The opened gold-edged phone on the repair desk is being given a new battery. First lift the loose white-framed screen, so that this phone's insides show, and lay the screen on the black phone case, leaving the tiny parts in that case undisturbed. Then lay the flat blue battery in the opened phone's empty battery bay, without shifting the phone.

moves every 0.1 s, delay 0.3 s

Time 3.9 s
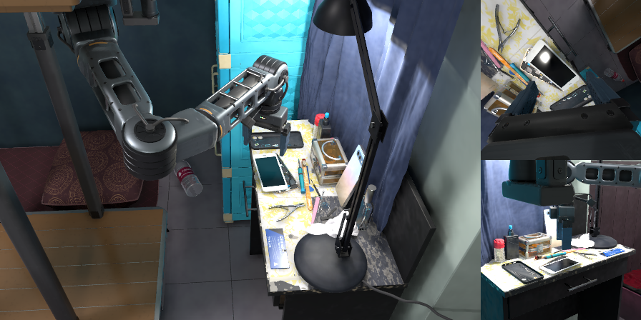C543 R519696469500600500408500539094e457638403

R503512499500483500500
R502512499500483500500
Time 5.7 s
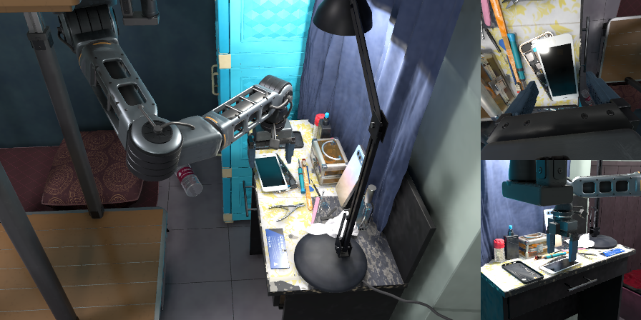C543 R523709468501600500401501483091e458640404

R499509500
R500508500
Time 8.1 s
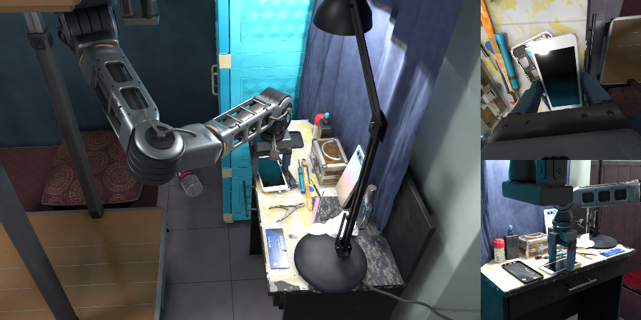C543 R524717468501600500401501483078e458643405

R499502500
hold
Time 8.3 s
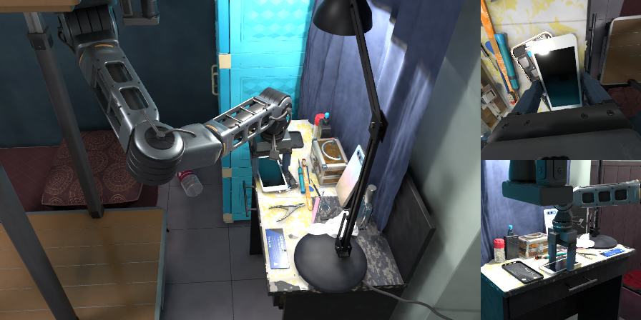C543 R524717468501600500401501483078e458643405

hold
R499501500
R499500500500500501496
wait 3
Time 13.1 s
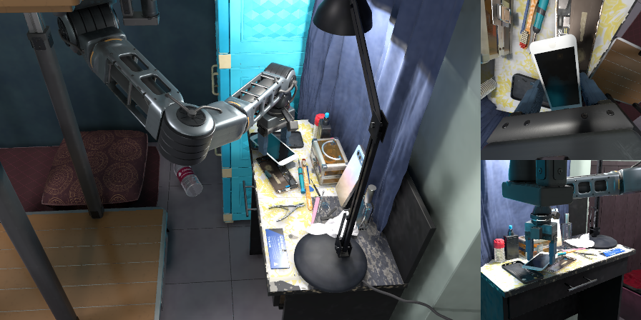C543 R527710488501600500421501439071e474638415

R502502515500489500500
R502502515500490500500
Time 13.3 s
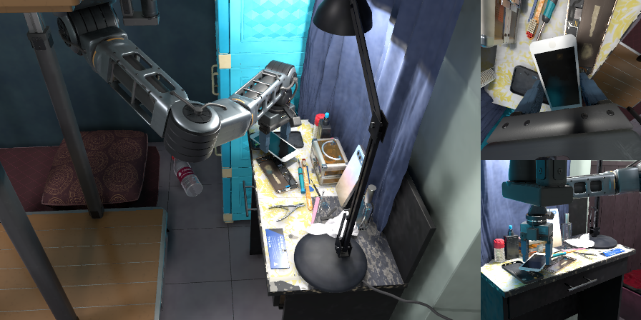C543 R528710492500600500426500433071e477638417

R502502514500491500500
R502503513500492500500
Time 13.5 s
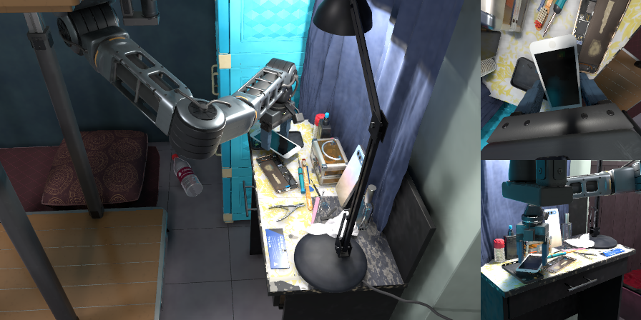C543 R529711495500600500431500427071e479638420

R501504511500493499500
R500504510501494499500
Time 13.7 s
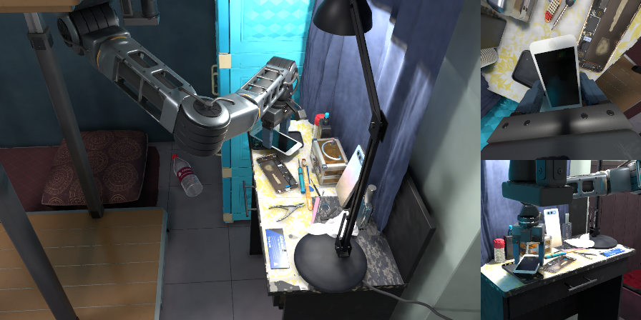C543 R529711498500600500436500423071e481638422

R500503508500495500500
R500503505500496500500
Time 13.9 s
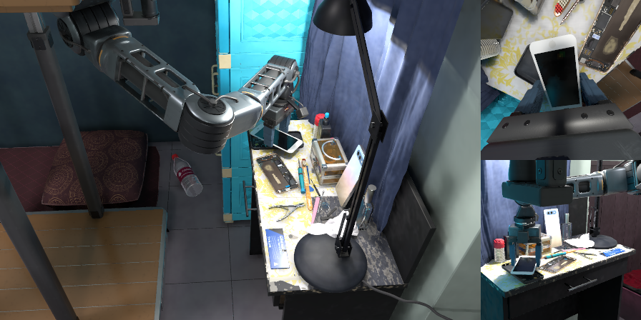C543 R530712500500600500441500420071e483639424

R500503503
hold
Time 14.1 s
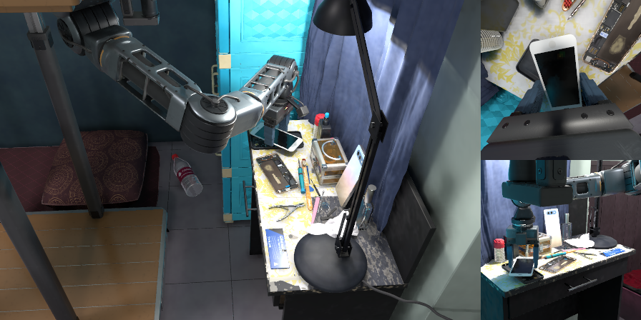C543 R530713502500600500444500417071e484639425

hold
hold
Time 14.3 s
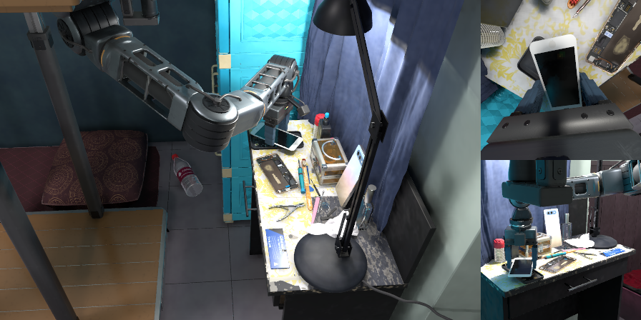C543 R530713503500600500445501416071e484639425

hold
R499501500
R499502500
R499503500
R499503500
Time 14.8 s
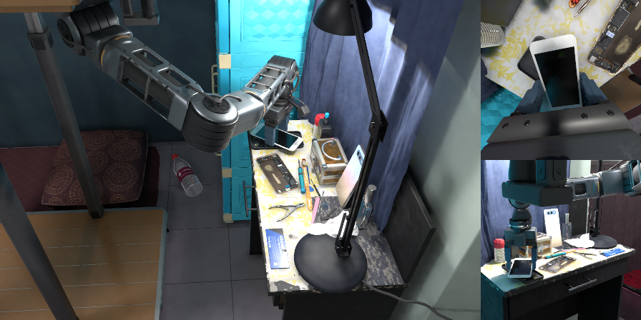C543 R530713503500600500445501416071e484640425

R499504500
R499504500
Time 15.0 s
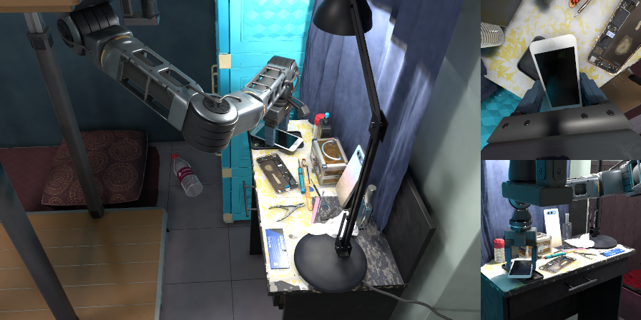C543 R530714503500600500445501416071e484640425

R499503501
R499502501
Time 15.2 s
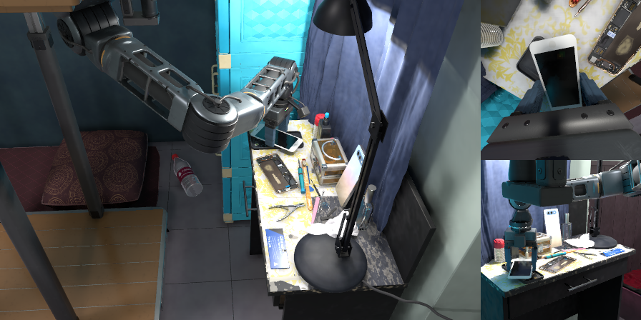C543 R530715503500600500445501416071e484640425

R499502501
R499502500
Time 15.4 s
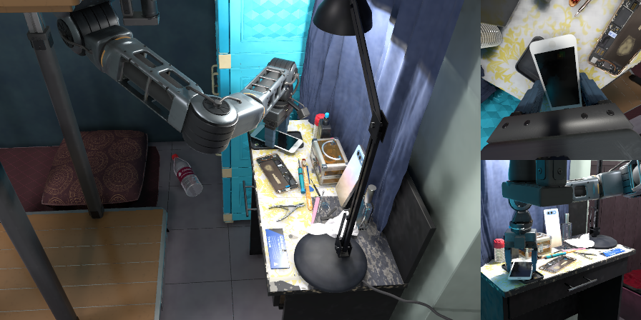C543 R530715502500600500445501416071e484641426

hold
hold
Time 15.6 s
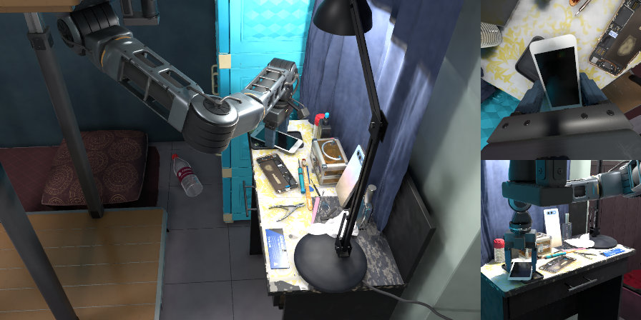C543 R530716503500600500445500416071e484641426

R499502500500500500514
R499502500500500500509
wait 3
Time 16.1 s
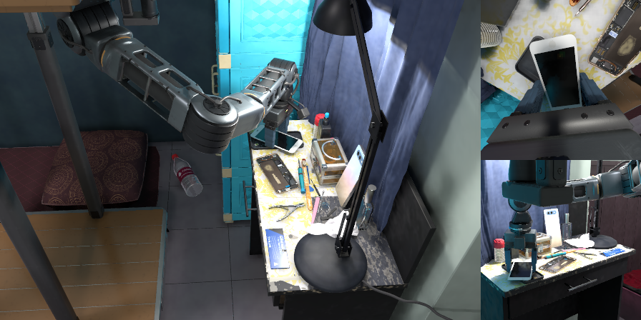C543 R530716503500600500445500416071e484641426

hold
Re503498503
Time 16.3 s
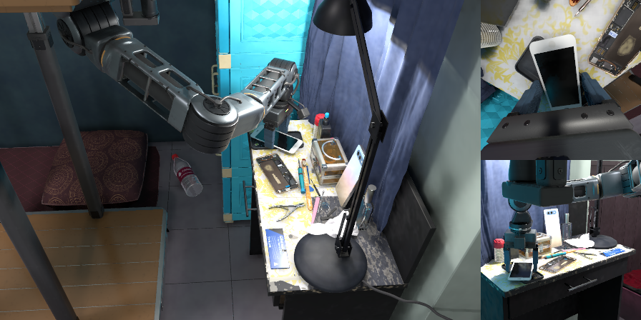C543 R530716503500600500445500416081e484641426

R499501500
R499498500
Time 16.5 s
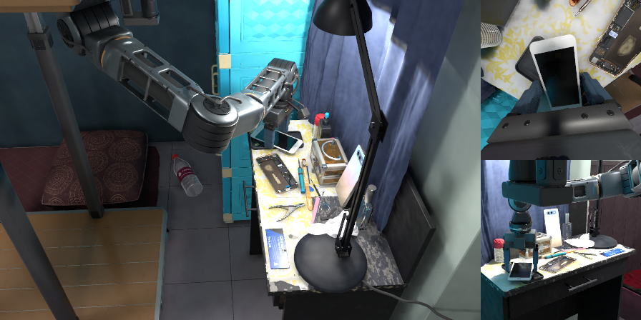C543 R530716503500600500445500416080e484641426

R499495500
R499490499
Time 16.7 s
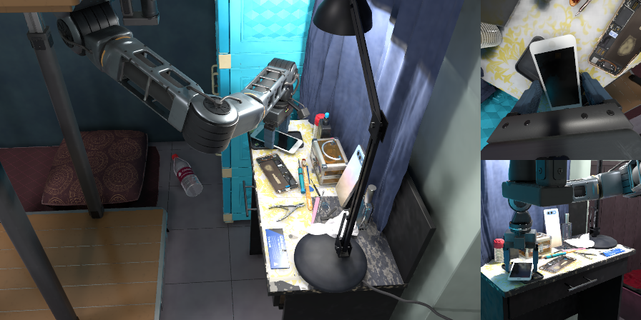C543 R530716503500600500445500416080e485639426

R499486499
R499483496
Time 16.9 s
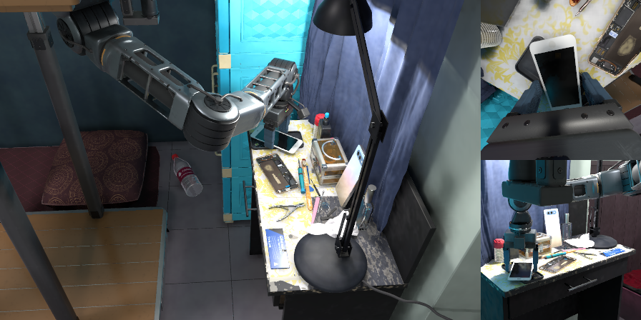C543 R530715503500600500445500416080e485639426

R498483493
R498487493
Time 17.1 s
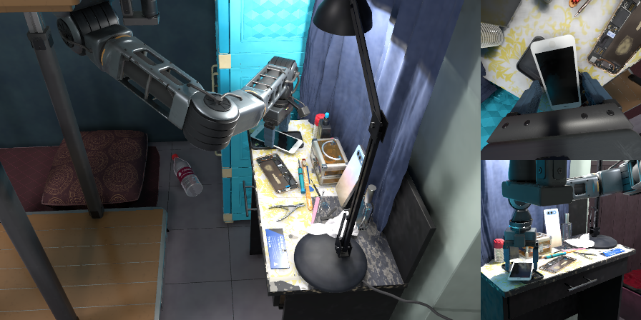C543 R530713502500600500445500416080e484638425

hold
R499499499
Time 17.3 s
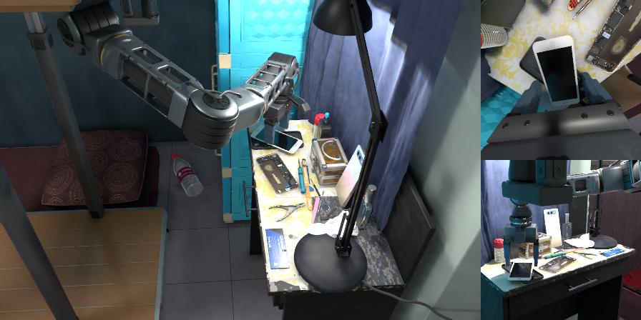C543 R530709501500600500445500416080e484635424

hold
hold
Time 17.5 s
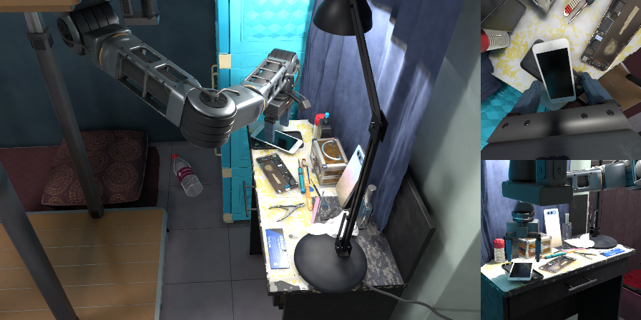C543 R530707500500600500445500416080e483635423

hold
R499499498
R499498495500502500500
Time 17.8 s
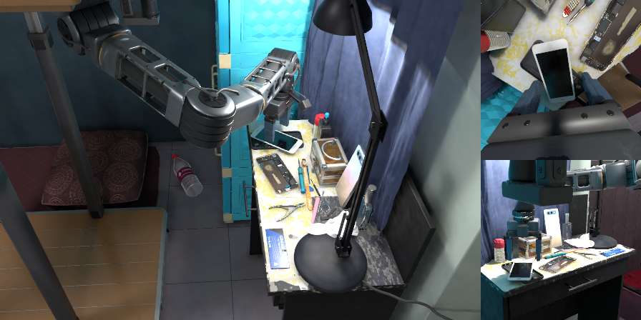C543 R530707500500600500445500416080e483635423

R499497490500504500500
R499498486500505500500
R498498481500506500500
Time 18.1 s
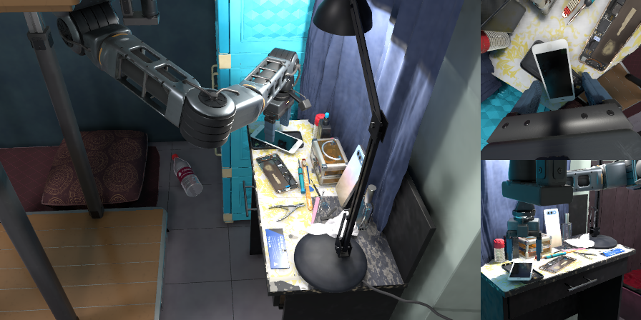C543 R530706499500600500445500416080e483634422

R497498478500508500500
R497498475500509500500
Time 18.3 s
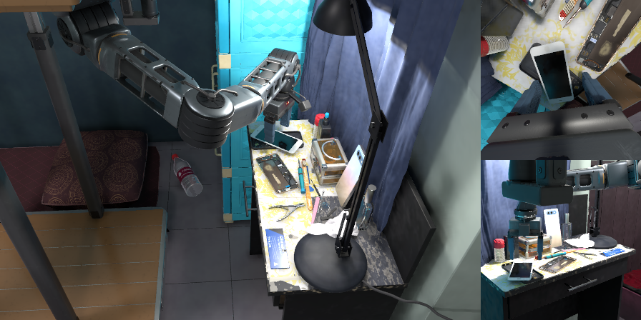C543 R530706497500600500442500418080e481634420

R498499472500510500500
R497499470500511500500e485499487
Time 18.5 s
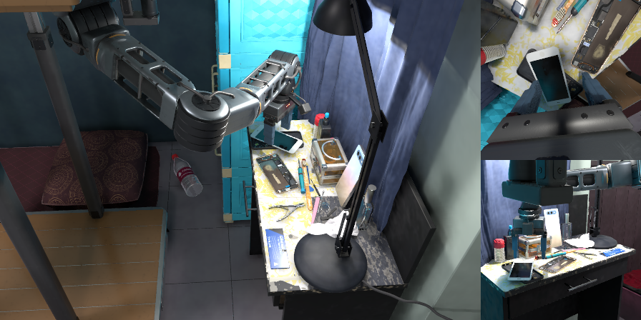C543 R530705493500600500439500421080e478634417

R497500469500511500500e484497486
R497500468500511500500e483500487
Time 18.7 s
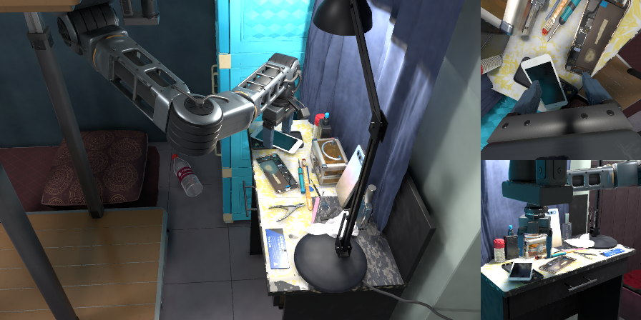C543 R529705487500600500433500426080e474634414

R497501469500511500500e484503489
R497501470499511500500
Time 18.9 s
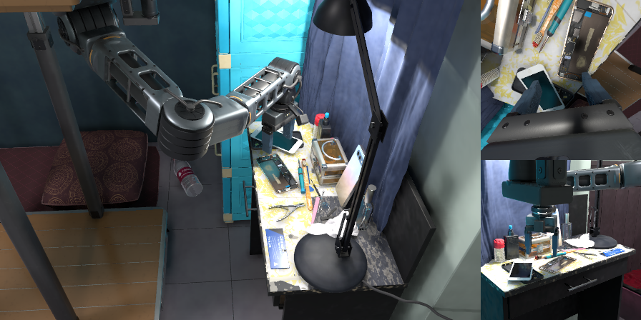C543 R529705481500600501427500431080e470633410

R498501471499510500500
R498501473500509500500
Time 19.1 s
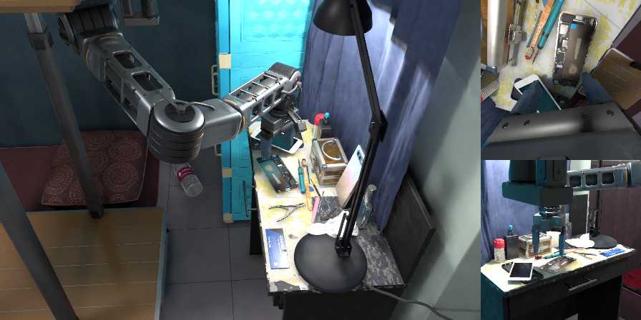C543 R528705474500600501422500437080e465633407

R498502476500509500500
R498502480500508499500
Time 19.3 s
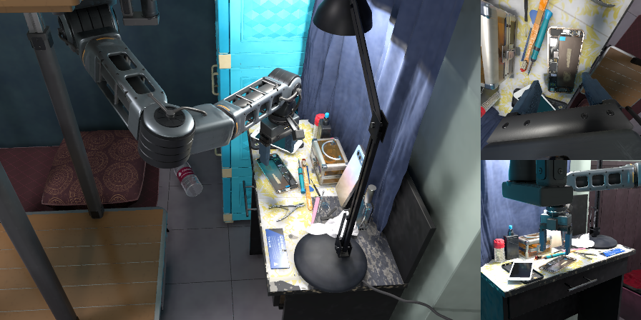C543 R528705468500600500417500444080e462633405

R498502484500506499500
R498503488500504500500
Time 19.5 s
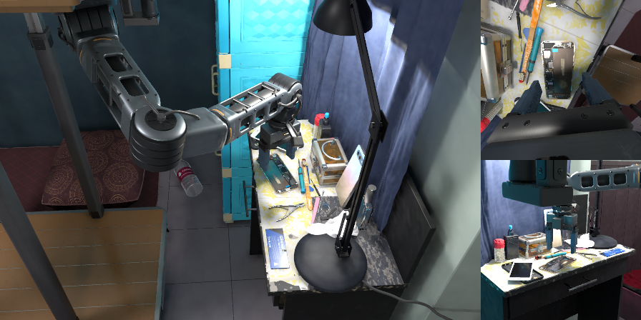C543 R527705462500600500414500449080e458634403

R499503492
R499502497500501500500
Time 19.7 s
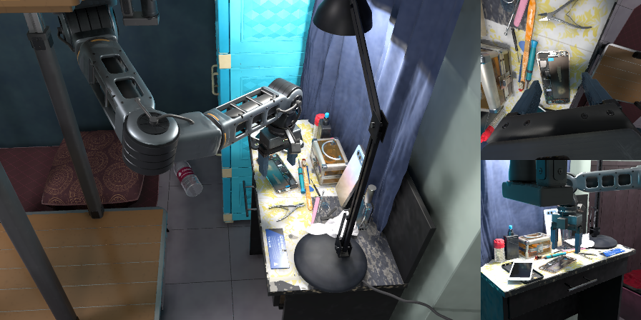C543 R527706458501600500411501454080e456634402

hold
hold
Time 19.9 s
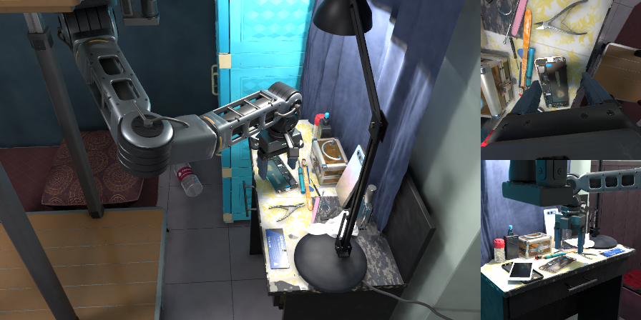C543 R527706456500600501410500456080e455634401

hold
R499499497499501500496
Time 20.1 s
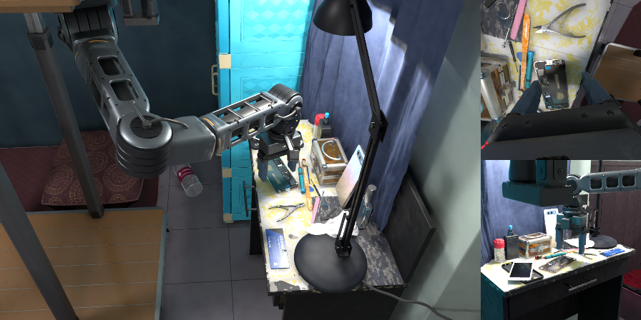C543 R527707455500600501410500457080e454635401

R499498494
R498498488500503500500e499497499
R498498483500504500500
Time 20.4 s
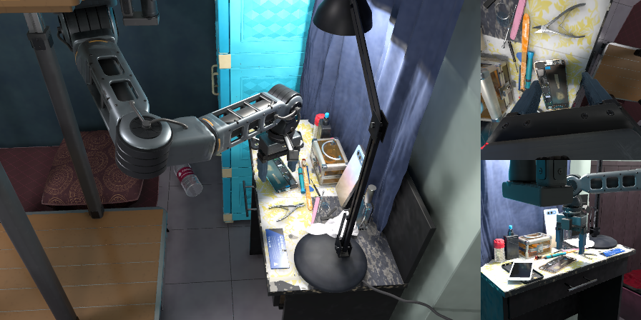C543 R527707455500600501410500457080e454634401

R498498477500505500496
R498498475500505500496
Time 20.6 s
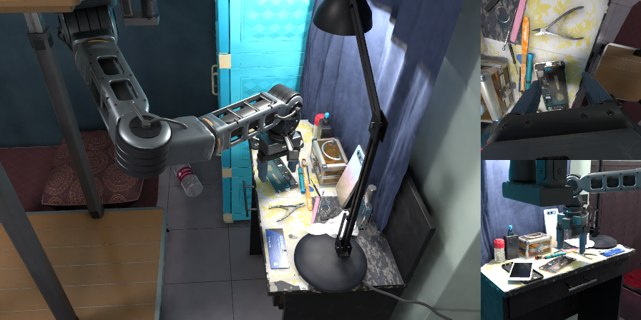C543 R527706454500600500409500458080e453634400

R498499470500506500496
R498499467500507500496
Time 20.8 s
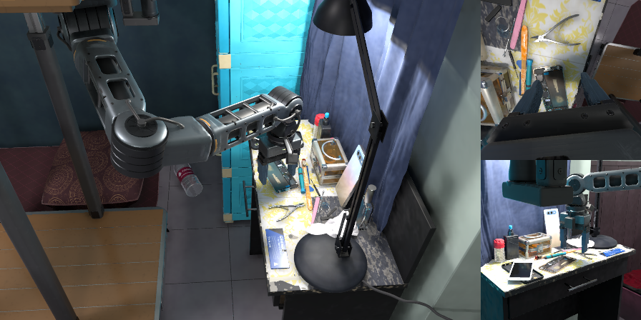C543 R527706450500600500408500461073e451633399

R497500465500508500496
R497500464500508499496e490499496
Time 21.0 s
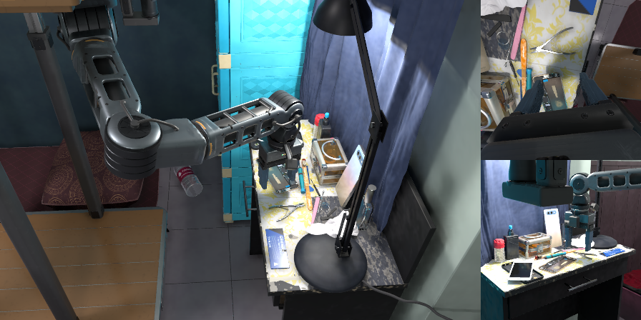C543 R526705444500600500406500465069e448633398

R497501463500508499496e492499497
R497501463500507500496e494500498
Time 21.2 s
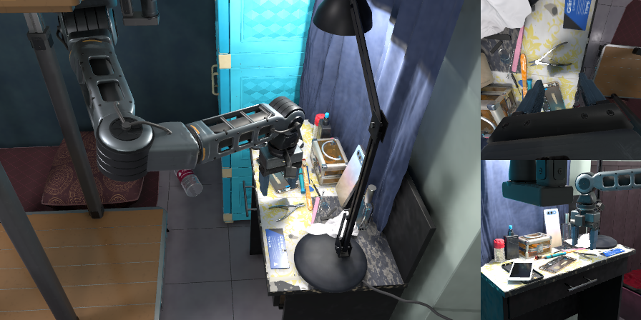C543 R526705437500600500405500470065e444633396

R498501465500507500496e496502499
R498502467499507500496e496501499
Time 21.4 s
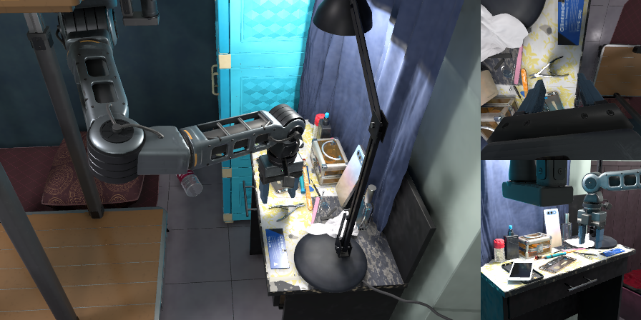C543 R526705429500600500403501475061e441632395

R498502469499507500496
R498503471500506500496
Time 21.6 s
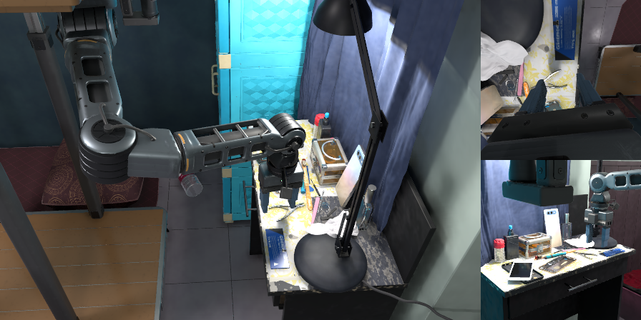C543 R525706421500600501402500480057e438632394

R498503475500505500497
R498503480500504499500
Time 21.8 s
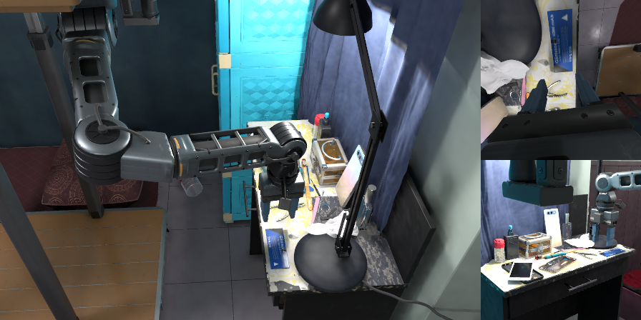C543 R525706414500600500401500485053e437632394

R499503486499503499500
R498503492499502500500
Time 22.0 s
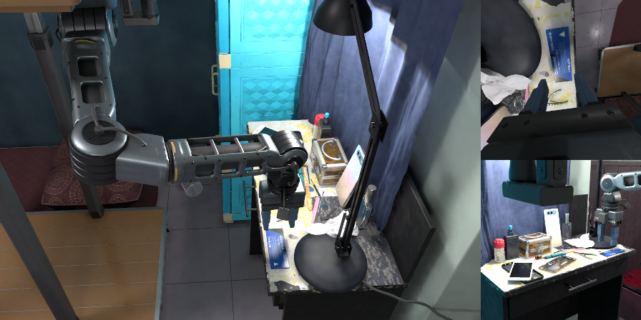C543 R525707408500600501401500490050e435632394

R499502497
hold
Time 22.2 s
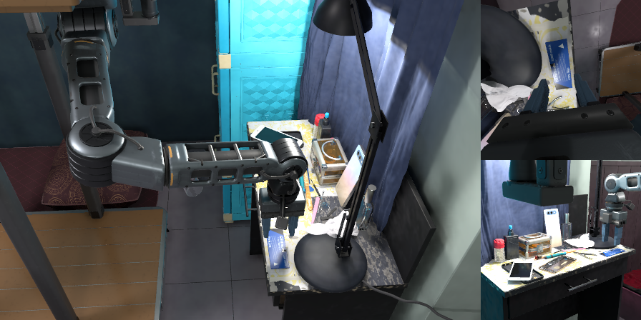C543 R525707404501600501400501492050e434633393

hold
hold
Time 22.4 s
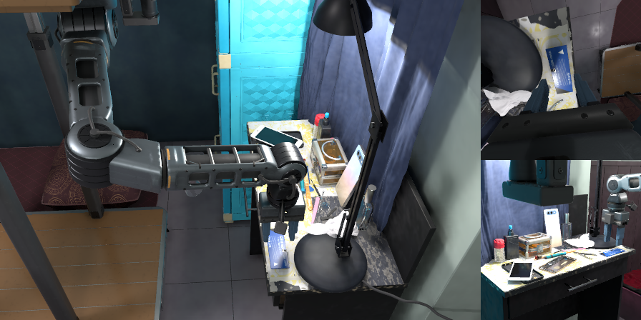C543 R524708403500600500400500493050e434633394

hold
R499501500
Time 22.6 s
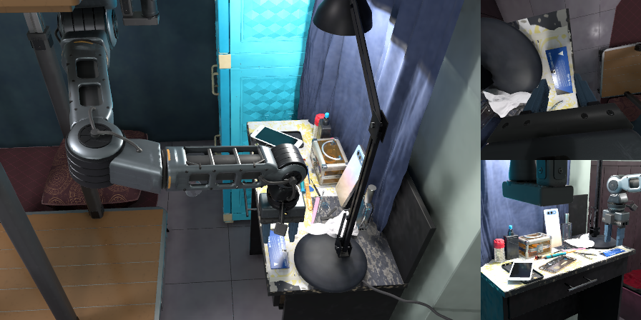C543 R525708403500600500400500493050e435633394

hold
R499503501
R499505501
R498507501
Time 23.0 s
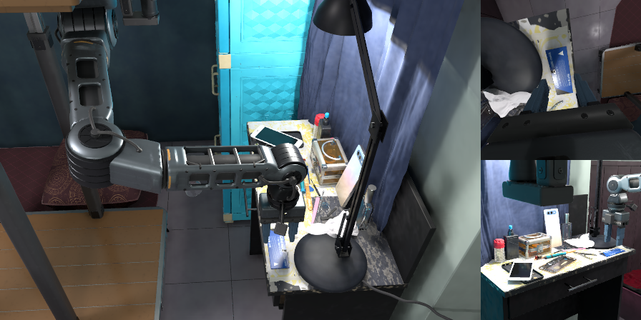C543 R525708403500600500400500493050e435633394

R498507500
R499508500
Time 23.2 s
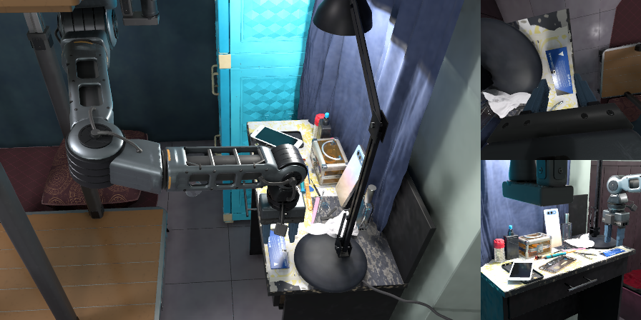C543 R525709403500600500400500493050e435634394

R499509500
R499509500e507505503
